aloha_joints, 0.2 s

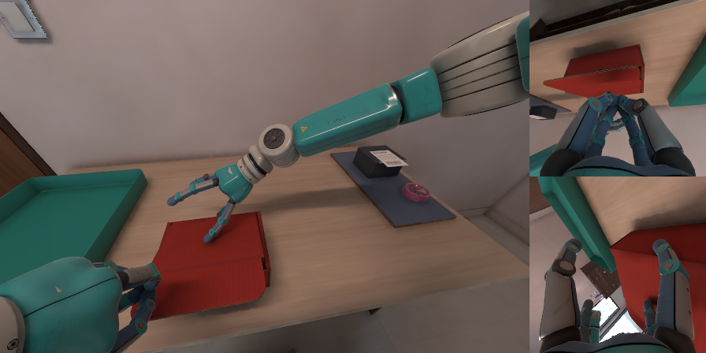R joints 53 35 -83 81 -58 21 5, 449 -10 910, 10 82 -57, -97 -5 -23, 124, tips 0 -68 124, 68 0 125, 0 69 124, -67 0 125. L joints 29 28 -71 136 8 -97 14, 286 66 969, 49 -24 -84, -20 91 -37, 1, tips 0 7 125, 8 0 124, 0 -8 124, -8 0 125. Torso joints 592. Base. Head -23 38. Camera 155 -34 1199, 73 -31 -61, -39 -92 0
[0.499, 0.494, -1.233, 2.381, 0.139, -1.699, 0.253, 0.01, 0.000, 0.007, 0.125, 0.008, 0.000, 0.124, 0.000, -0.008, 0.124, -0.008, 0.000, 0.125, 0.933, 0.609, -1.450, 1.417, -1.008, 0.363, 0.082, 0.98, 0.000, -0.068, 0.124, 0.068, 0.000, 0.125, 0.000, 0.069, 0.124, -0.067, 0.000, 0.125, 0.592, 0.000, 0.000, 0.000, -0.406, 0.660]

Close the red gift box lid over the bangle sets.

[0.490, 0.429, -1.270, 2.274, 0.133, -1.657, 0.249, 0.00, 0.000, 0.000, 0.122, 0.002, 0.000, 0.121, 0.000, -0.003, 0.121, 0.001, 0.000, 0.121, 0.910, 0.593, -1.439, 1.407, -1.037, 0.359, 0.010, 0.82, 0.000, -0.062, 0.126, 0.057, 0.000, 0.127, 0.000, 0.057, 0.128, -0.057, 0.000, 0.127, 0.592, 0.000, 0.000, 0.000, -0.406, 0.660]
